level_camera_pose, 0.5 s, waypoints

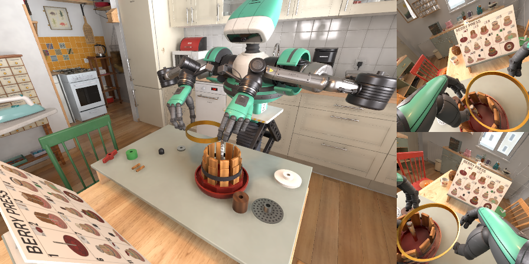R -47 278 613, 20 97 -15, -61 0 -79, 41, tips 16 19 124, 24 74 126, 6 75 125, -10 40 66, -21 39 59. L 80 281 536, -24 97 10, 37 -1 93, 34, tips 13 -24 123, 23 -75 125, 6 -70 125, -10 -40 62, -21 -40 55. Base. Camera 595, -1 45 89, 100 3 0
R488569403520597485439500421041t500500500i500500500m500500500r500500500l500500500 L520570384476597510537499593034t500500500i500500500m500500500r500500500l500500500 B500500500

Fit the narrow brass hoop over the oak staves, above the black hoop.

R504576398519597483432500427039t501500500i500499500m501500501 L533577377477597512546499589034t503501501i500502500m500499500r500499501l500501500 B500501500
